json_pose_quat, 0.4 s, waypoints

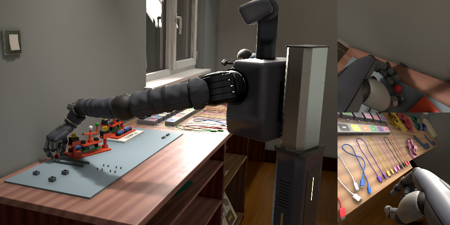R 572 -498 211, -4 -8 -100, 81 -59 1, 13, tips 15 27 124, 15 66 126, 7 44 74, -10 40 66, -22 39 60. L 687 506 27, 11 -2 -99, -17 -98 0, 26, tips 15 -26 124, 24 -67 126, 7 -67 125, -10 -40 66, -22 -39 60. Base. Camera -817 1217 551, 73 -65 -21, -66 -75 2
{"right": {"position": [0.572, -0.498, 0.211], "rotation": [0.026, 0.890, 0.454, -0.037], "gripper": 0.013, "thumb": [0.015, 0.027, 0.124], "index": [0.015, 0.066, 0.126], "middle": [0.007, 0.044, 0.074], "ring": [-0.010, 0.040, 0.066], "little": [-0.022, 0.039, 0.060]}, "left": {"position": [0.687, 0.506, 0.027], "rotation": [0.006, 0.995, -0.087, 0.053], "gripper": 0.026, "thumb": [0.015, -0.026, 0.124], "index": [0.024, -0.067, 0.126], "middle": [0.007, -0.067, 0.125], "ring": [-0.010, -0.040, 0.066], "little": [-0.022, -0.039, 0.060]}, "base": [0.000, 0.000, 0.000]}

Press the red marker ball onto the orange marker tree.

{"right": {"gripper": 0.012, "middle": [0.006, 0.044, 0.074], "little": [-0.021, 0.039, 0.060]}, "left": {"position": [0.687, 0.506, 0.024], "gripper": 0.019, "thumb": [0.015, -0.032, 0.124], "index": [0.024, -0.060, 0.126], "middle": [0.007, -0.062, 0.125]}}
